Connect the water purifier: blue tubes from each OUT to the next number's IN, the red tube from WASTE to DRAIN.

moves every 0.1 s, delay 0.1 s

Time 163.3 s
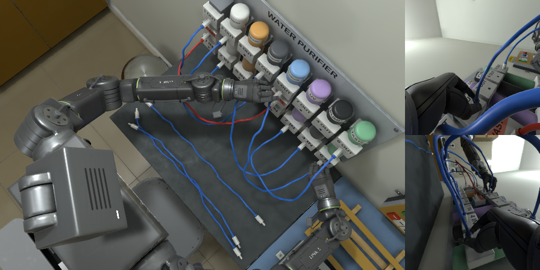C575 R590786300526559576444445562001t515530604i513551605m506537553r492536547l481535542e537749214 L551746343593537510463583541003t515471604i514450605m506462553r491464547l481465543e428754350

R507501506501498499500t502532483i507468482 L502502502498498502500
R509502508501498499500 L503502503
R511502509501498498500 L504503504
R512502510501498498500t501532482 L504503505
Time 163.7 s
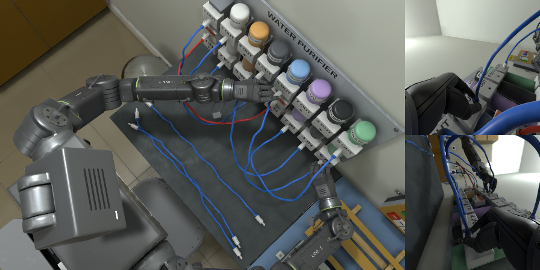C575 R591786300525558577441445560001t516531604i513551605m506537553r492536547l481535542e538749216 L551745343592538511461583539003t514471604i514450605m506462552r491464547l481465543e428753350

R510502508 L504503505
R509503508500500500500
R504502506498505502500 L505503506501501500500
R499501503496509504500 L505503508502502498500
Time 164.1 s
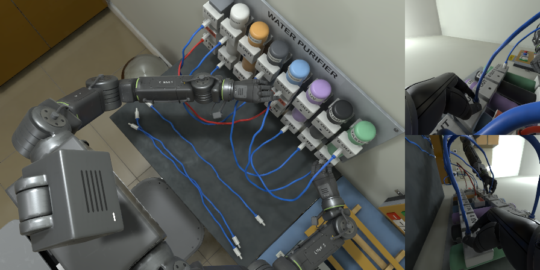C575 R592785301524557579439446558000t517532604i513552605m506537553r492536547l481535542e539747220 L551745343592538511461583539003t514471604i514450605m506462552r491464547l481465543e429753350

R499501503497509504500 L506503510503502497500
R501502504 L508504511502502497500t502469484
L509504513502502498500
R503503506 L510505514
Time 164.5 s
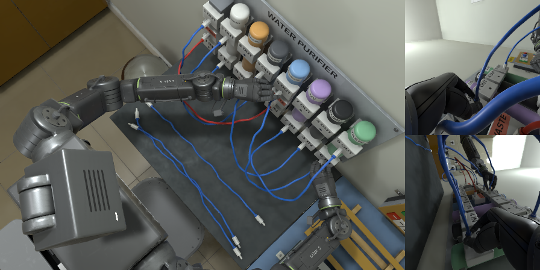C575 R591785301528560575446446564001t515531604i513551605m506537553r492536547l481535542e537749214 L551745344593535509465583543002t517471604i514450605m506462552r491464547l481465543e429754349

R504503506t504533482i507469483 L509505513501501499500
L508504511500499500500
R502502504 L505502505498496503500
R500500502499500500500 L501500500495494506500
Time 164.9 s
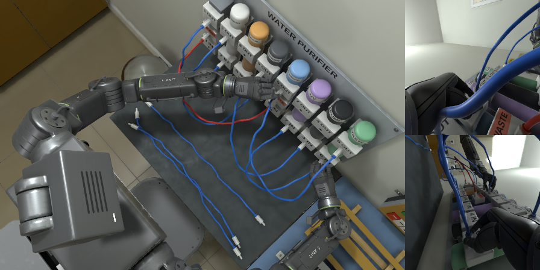C575 R591785301528560575446445564001t515530604i513551605m506537553r492536547l481535542e537749215 L552745345594533508467583545002t518471604i514450605m506462552r491464547l481465543e431754349

R499500501 L500500499495494506500
hold
R500500501500500500500
Lt503468483
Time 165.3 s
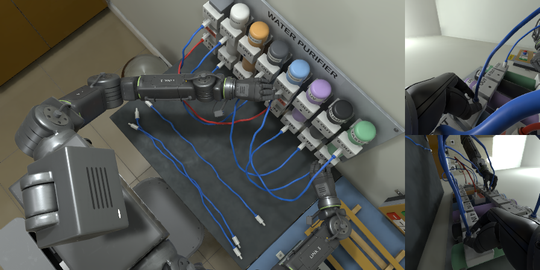C575 R591785301528561575446446564001t515530604i513551605m506537553r492536547l481535542e537749213 L552745344592538511460583540002t515471604i514450605m506462552r491464547l481465543e429753351

R500500502
hold
R498500500t505533481 L499500500
R496499499499501501500 L497499499499499501500
L497499498
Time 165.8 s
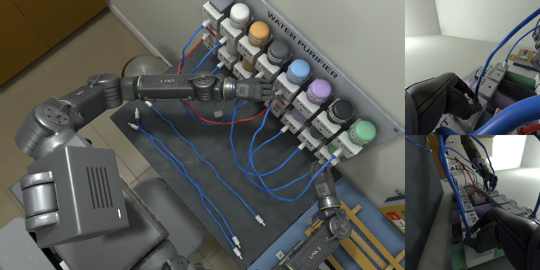C575 R591785301528560575446446564001t515530604i513551605m506537553r492536547l481535542e536749213 L552745344592539512460583539002t515471604i514450605m506462552r491464547l481465543e429753351

hold
Lt505471485i506528484r500500499
Lt504478491i504521491
R497499499 Lt504483494i503516494
Rt505527487i505476489 Lt503486495i502514495
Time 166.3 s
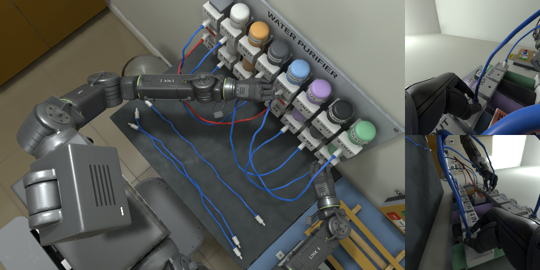C575 R591785301528561574447446565001t514530604i513551605m506537553r492536547l481535542e536749211 L551745344591539512459583538003t514472604i514450605m506462552r492464547l481465542e428753351

R498499499t501510497i501491497 L498499500t501495498i501505498
Rt500499500i500501500 L498499500t500500499i499500500
R496495495t500499500i500501500 L493497499t500501500i500499500
R494492490t501498500i500501500 L486495498t500501500i500499500
R492489486t501498500i500501500 L482493497t500501500i500498500
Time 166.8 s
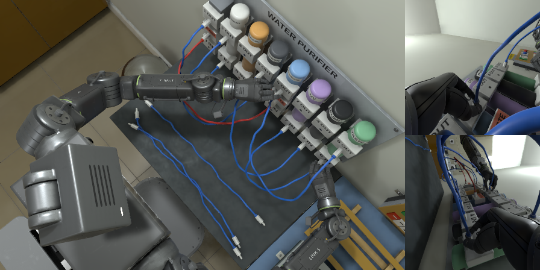C575 R590785299528561574447446565005t514528605i513554605m506537553r492536547l481535542e536749209 L550745344591540512459583538007t514474604i513448606m506462552r492464547l481465542e426752352

R492489486t500495500i500504500m500500501r500499501l500500501e495500485 L481493497t500503500i500497500
R495491491t499495500i500503500m500498503r500500503 L487495498m500501504r500502502l501501502
Ri500501500m500499507r500498505l500499503 Lt499503500i500498500r500502505l501502504
Rt499498500m499500507r500499503l501498505 Lm500500505r500501504l500501503
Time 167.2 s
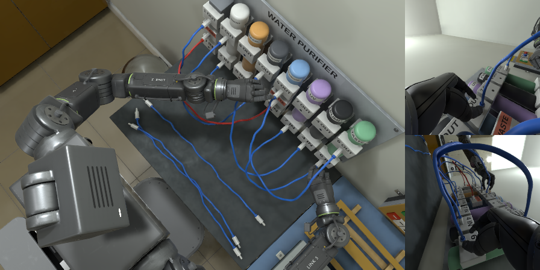C575 R588782295528561574447446565010t514523605i513557605m506536556r492535550l481535544e534749205 L545743343591540512459583538011t514477604i513445606m506463555r492465549l482466544e422752354

Rm499500505r500498503l501499504 Li500499500m500500503r500500502l501502503
Rr500498503l501500502 Lr500501504l500500504
Rt499500500m500500502r500499503l500500501 Lm499500502r500501504
Rl500500501
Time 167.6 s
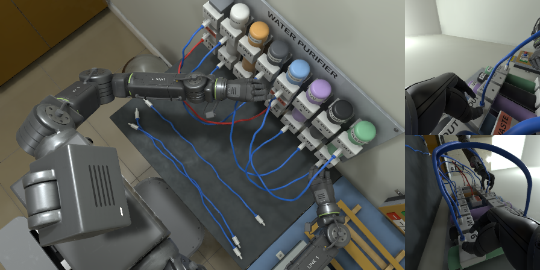C575 R588782295528561574447446565011t513522605i513556605m505536561r492533554l482534548e534749205 L545743343591540512459583538012t513478604i513444606m506463558r492466554l482467549e422752354

L498499499m500500502
R498499500r500501501l500500501 Lm500500502r500500501
L498499500
Rl500500501 L498499500m500500502
Rl501499501
hold
Lm500500501
